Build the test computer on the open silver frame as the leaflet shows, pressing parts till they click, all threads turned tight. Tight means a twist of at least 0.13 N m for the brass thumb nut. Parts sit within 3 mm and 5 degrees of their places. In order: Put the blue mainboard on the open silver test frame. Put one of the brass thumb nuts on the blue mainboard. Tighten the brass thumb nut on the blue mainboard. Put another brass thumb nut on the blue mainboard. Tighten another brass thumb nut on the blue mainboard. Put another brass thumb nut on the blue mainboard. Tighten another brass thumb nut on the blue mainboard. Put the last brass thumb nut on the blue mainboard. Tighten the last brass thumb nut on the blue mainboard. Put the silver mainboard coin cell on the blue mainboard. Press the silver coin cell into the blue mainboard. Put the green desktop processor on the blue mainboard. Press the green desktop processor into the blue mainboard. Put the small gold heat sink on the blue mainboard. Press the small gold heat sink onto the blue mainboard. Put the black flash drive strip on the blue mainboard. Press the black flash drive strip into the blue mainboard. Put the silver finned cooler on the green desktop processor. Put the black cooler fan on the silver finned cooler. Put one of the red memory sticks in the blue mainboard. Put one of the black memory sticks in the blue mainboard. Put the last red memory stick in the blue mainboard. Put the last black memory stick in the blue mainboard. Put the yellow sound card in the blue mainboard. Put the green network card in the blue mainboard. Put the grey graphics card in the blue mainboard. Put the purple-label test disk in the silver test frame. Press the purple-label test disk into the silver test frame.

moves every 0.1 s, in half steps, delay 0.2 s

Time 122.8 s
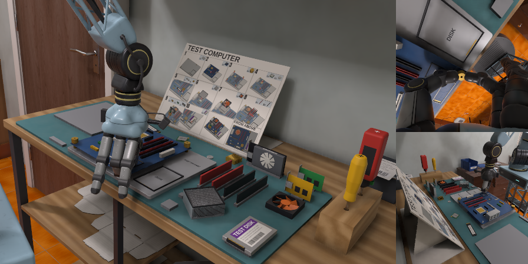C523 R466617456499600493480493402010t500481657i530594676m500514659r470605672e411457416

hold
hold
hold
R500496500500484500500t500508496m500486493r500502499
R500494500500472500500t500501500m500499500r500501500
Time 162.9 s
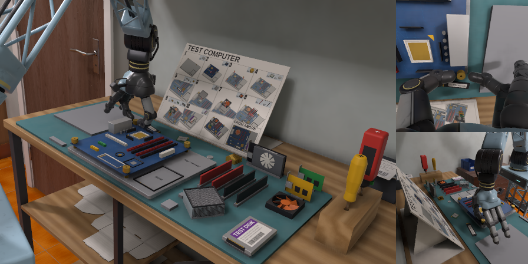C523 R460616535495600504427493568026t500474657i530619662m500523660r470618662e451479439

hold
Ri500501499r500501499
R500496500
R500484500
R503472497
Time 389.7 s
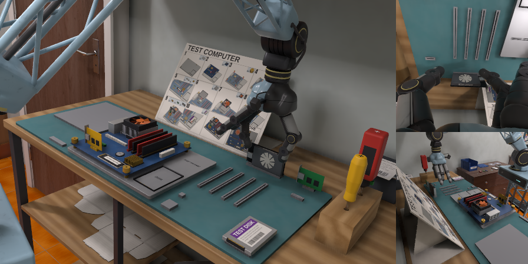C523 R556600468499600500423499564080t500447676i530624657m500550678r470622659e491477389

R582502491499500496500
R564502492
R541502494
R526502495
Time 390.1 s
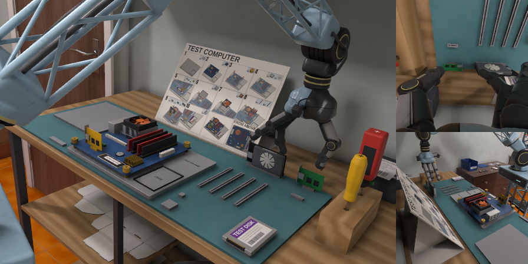C523 R577601465499600500423499564080t500447676i530625656m500550678r470622659e501487390

R511500497
hold
hold
hold
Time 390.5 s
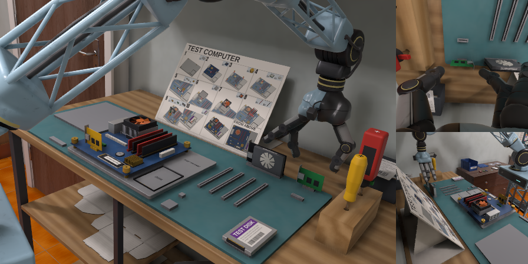C523 R584601464500600500423500564080t500447676i530625656m500550678r470622659e504491391

R499508501
R500518503
R500528503501502501500
R500532503
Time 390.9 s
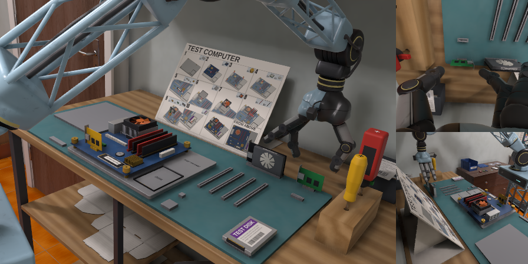C523 R584601464500600500423501564080t500447676i530625656m500550678r470622659e504491391

R500532500
R499532501
R500526500
R500516500
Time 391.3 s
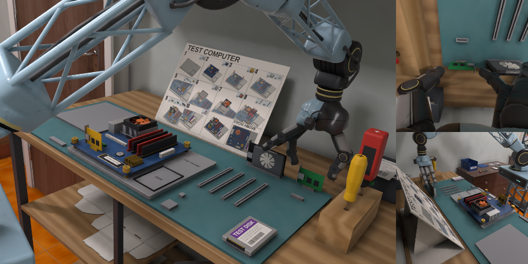C523 R584608465500600500424500565080t500447676i530625656m500550678r470622659e506493392

hold
R497502500
Rm500502500
Rm500503500
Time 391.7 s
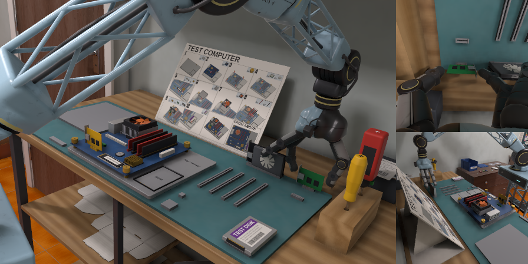C523 R584612465500600500424499565078t500447676i530625656m500549678r470622659e507495392

hold
Rt500502500m500499500r500502498
Rt500505500m500495500
hold
Rt500505500m500495500r500503497
Rt500505500m500495500
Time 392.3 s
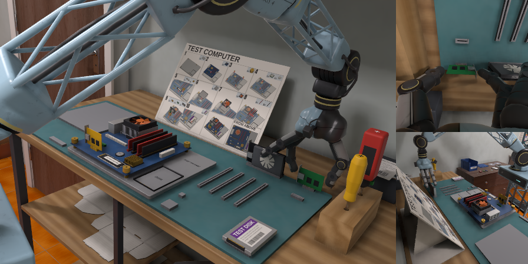C523 R584612465499600500424499565076t500449676i530625656m500547678r470622660e507495392

Rt500505500m500495500
Rt500501500m500495500
Rt500505499i500499501m500492498
Rt500517497i500494505m500475494r500500499
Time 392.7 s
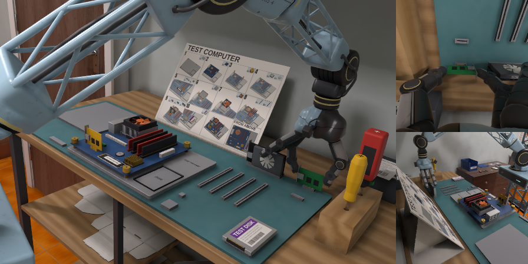C523 R584612465500600500424500565065t500453676i530625656m500542678r470621660e507495392

Rt500528493i500493506m500460486r500497503
Rt500532491i500493506m500456483r500494505
Rt500532491i500492506m500454483r500494505
Ri500492506r500493505
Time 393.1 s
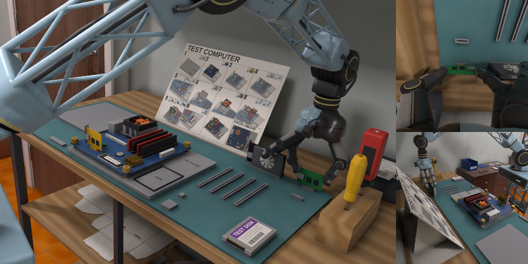C523 R584612465500600500424500565061t500455676i530621660m500540678r470618663e507495392

Ri500492506r500494504
Ri500492505r500496503
R500496500i500492505r500495503
R500486500i500492505
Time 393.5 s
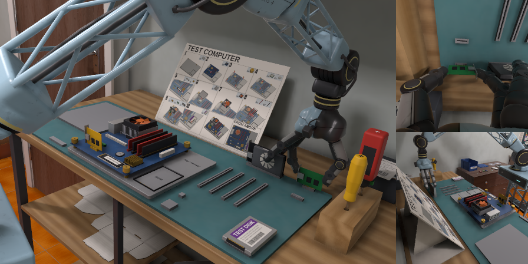C523 R584612465500600500424500565060t500456675i530612667m500540678r470610669e507495392

R500474500i500492505r500498501
R500460500i500493504r500497502
R500452500i500496502r500496502
R497448500
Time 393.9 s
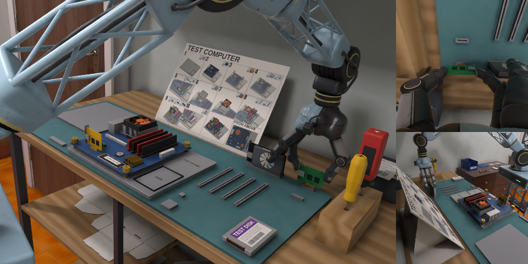C523 R584609465500600500424500565060t500456675i530603673m500540678r470606671e506494392

R496448501
R486452502i500499500r500498501e485480490
R472460505i500498500r500497501
R447470509
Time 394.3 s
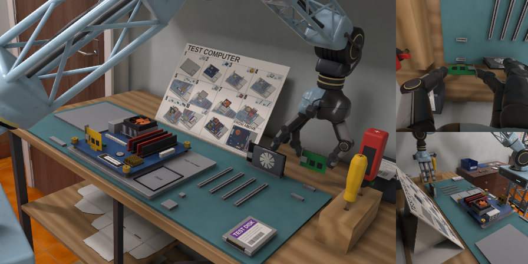C523 R583598465500600500424500565060t500456675i530599675m500540678r470601674e503490391

R422482516i500497501r500497501
R400492520r500496501
R388498521
R383500522
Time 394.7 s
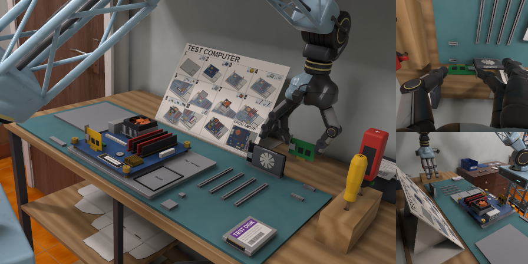C523 R572592467500600500424500565060t500456675i530596675m500540678r470598675e497482389

R383502522
R382502521
R381500522
R382500524
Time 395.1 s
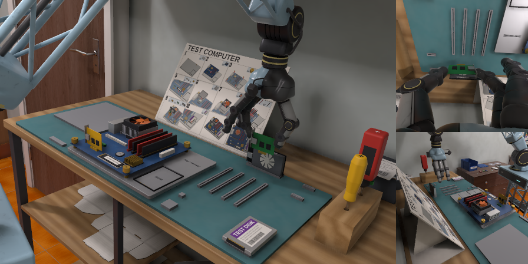C523 R548592472501600500424500565060t500456675i530595676m500540678r470594676e484472389

R383502522
R385502521
R382500521
R382500524
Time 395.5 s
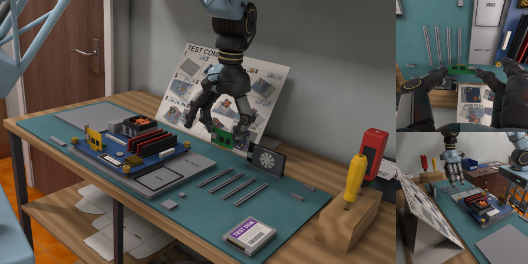C523 R522593477501600500424500565060t500456675i530595676m500540678r470594676e472464391

R382502524
R383502522
R383502522
R382502521
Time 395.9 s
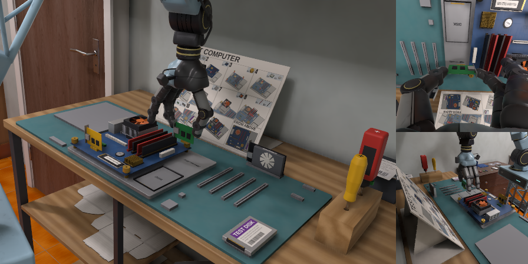C523 R497593482501600500424500565060t500456675i530595676m500540678r470594676e460459393

R382502521
R383502522
R386500522
R395502520
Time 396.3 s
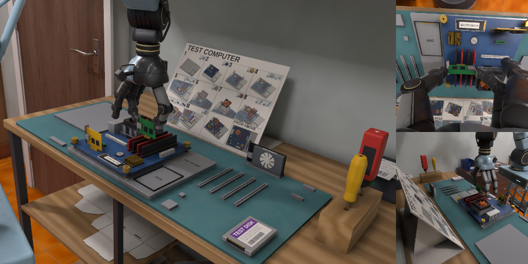C523 R471594487501600500424500565060t500456675i530595676m500540678r470594676e451456395

R408506516
R432516512
R453526509
R477528505
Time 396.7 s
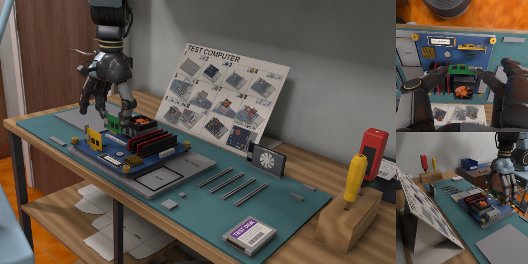C523 R449594491501600500424501565060t500456675i530595676m500540678r470595676e444455399

R493522501
hold
R501502499
hold
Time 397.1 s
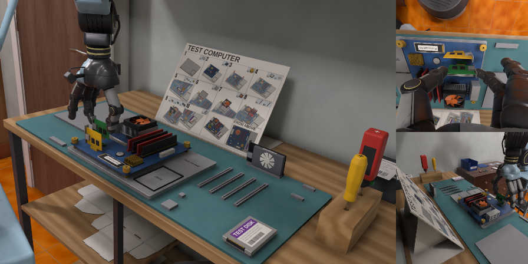C523 R442600492500600500424500565060t500456675i530595676m500540678r470595676e444456403

hold
hold
R500504500503498500500
R501512501
R501518501503498500500
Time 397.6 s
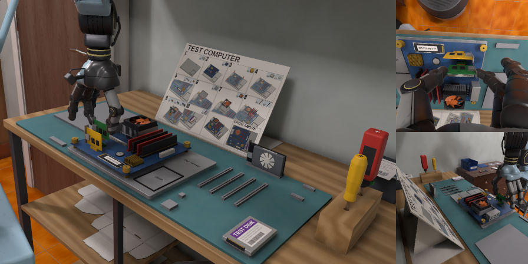C523 R442600492500600500424500565060t500456675i530595676m500540678r470595676e445456403

R500522500e517508509
R499518499501500501500e515508507
R501514499
hold
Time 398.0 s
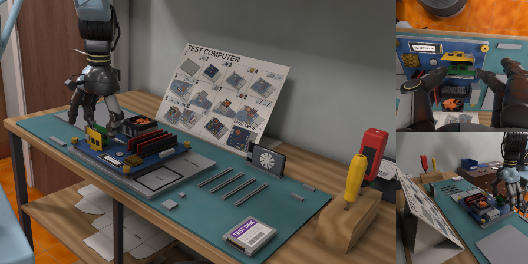C523 R442604493500600502423499564060t500456675i530594676m500540678r470595676e446457405

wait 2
R500512500
R500516500
R500516500
R499514499
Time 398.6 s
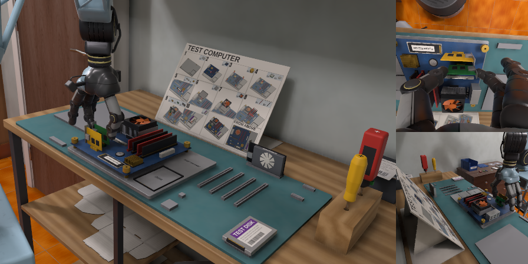C523 R443604493499600503423498564060t500457675i530594676m500540677r470595676e447458405

R499514499
R500516500
hold
hold
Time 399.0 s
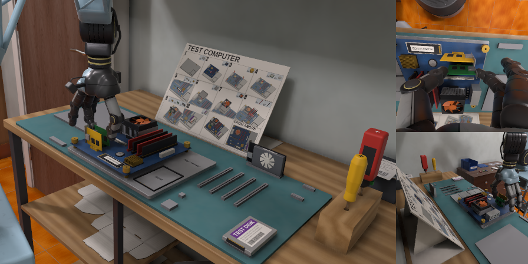C523 R443605493499600503423498564060t500456675i530594676m500540677r470595676e447458405

R499512499
R499508499
R500504500
R500502500
R500502500
hold
hold
R500500500
hold
hold
hold
R500500500
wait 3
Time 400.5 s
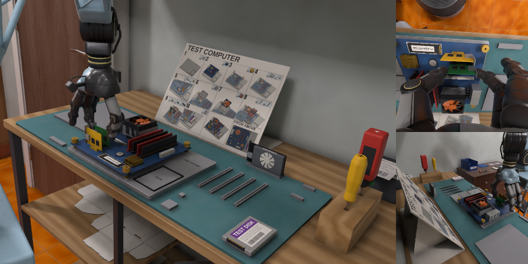C523 R443605493499600502423498564062t500456675i530594676m500541678r470595676e447458405

Rt500522495m500466490
Rt500506499m500490498
Rt500499500m500500501
Rm500501500
hold
Rt500499500
R500502500t500497500i500502499m500503500r500502499
Rt500493500i500513494m500507500r500512494
Rt500492500i500520489m500508500r500520489
Rt500496501i500519488m500505500
Rt500499501i500515490m500501500r500514490
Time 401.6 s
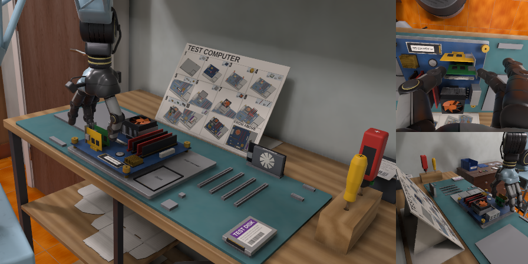C523 R443605493499600502423498564073t500451675i530602673m500547678r470601673e447458405

Ri500512491r500511492
Rt500501500i500508493r500509493
Rt500501500i500504496r500506495
R500498500i500502498r500503497
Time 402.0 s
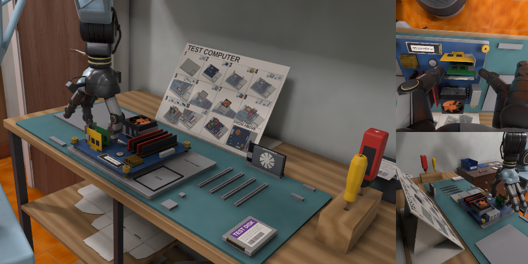C523 R443605493499600502423498564078t500448676i530622660m500549678r470620661e447458405

Ri500503497
Ri500503497
Ri500505496
hold
R500496497i500505496
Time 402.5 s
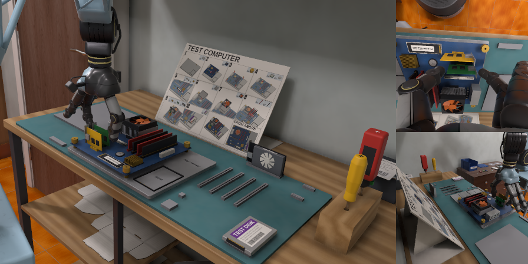C523 R443605493499600502423498564078t500448676i530620661m500549678r470624657e447458405

R500484497i500504496
R501472499i500502498
R510462502
R527460499t500498500m500502500
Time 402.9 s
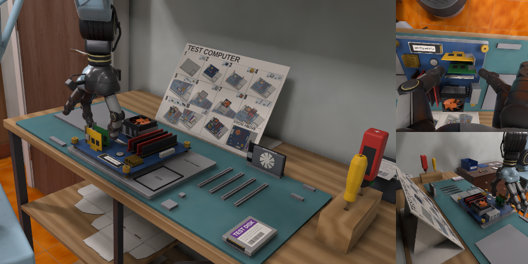C523 R443602493499600502423498564078t500448676i530624657m500549678r470624657e447457404

R557472496t500494500m500506500
R586486495t500491500m500509500
R609498496497500500500t500489500m500511500
R622502495t500488500m500511500
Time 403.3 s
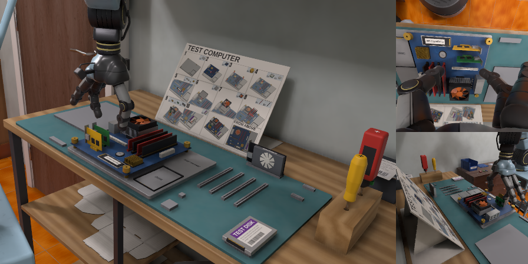C523 R451595492499600503423498564084t500446676i530625657m500552678r470624657e446455399

R626504493t500488500m500512500
R626502493t500487500m500512500
R625502492t500486500m500511500
R623502493t500490500
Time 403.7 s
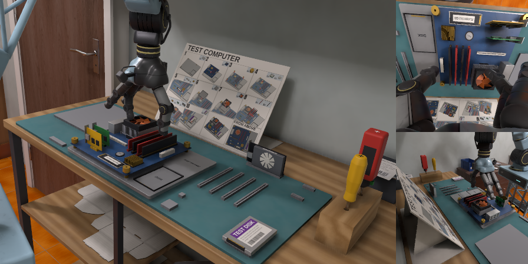C523 R477596491499600501423498564110t500433676i530625657m500566678r470624657e456459398

R623502493
R626502493t500499500
R625502495
R625504495497502497500
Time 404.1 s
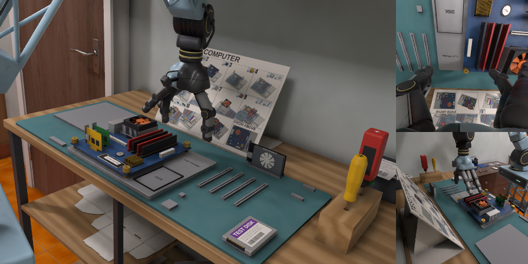C523 R504596489499600501423498564130t500422676i530625657m500575678r470624657e468464397

R625504492
R623502493
R618502493
R608502494
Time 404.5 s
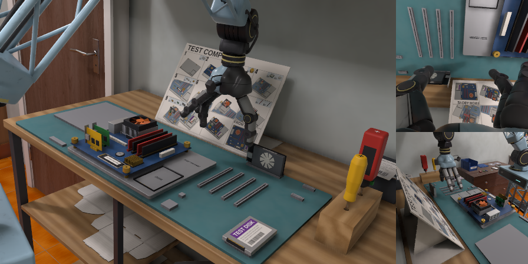C523 R531597488499600500423499564129t500422676i530625657m500575678r470624657e480472398

R589502495
R569500498
R545500498
R527502499
